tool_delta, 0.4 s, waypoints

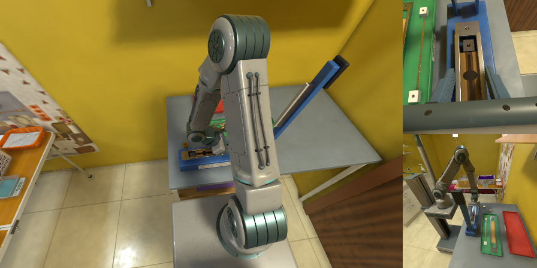R 136 667 406, 70 71 9, 14 0 -99, 45. Base. Head -8 54. Camera 760, 0 81 59, 100 0 0

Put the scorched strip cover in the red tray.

R513500487500500500488 B500500500
